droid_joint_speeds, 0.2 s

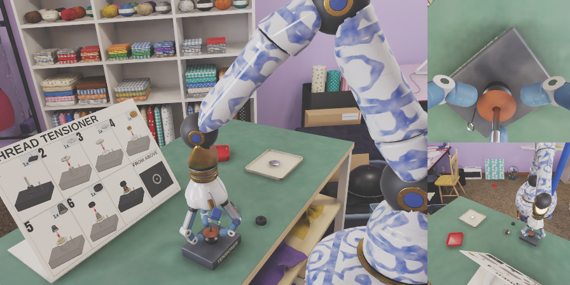R joints 5 21 17 119 -9 42 8, 442 66 44, -1 0 -100, 99 17 -1, 44, tips 0 -30 132, 26 15 133, -26 15 133. Torso joints 504. Base. Camera 125 623 565, 42 -81 -42, -90 -43 -7

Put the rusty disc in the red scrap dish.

[0.00, 0.00, 0.00, 0.00, 0.00, 0.00, 0.00, 0.77, 0.000, 0.015, 0.002, -0.012, -0.008, 0.000, 0.010, -0.005, 0.000, 0.000, 0.000, 0.000, 0.00]
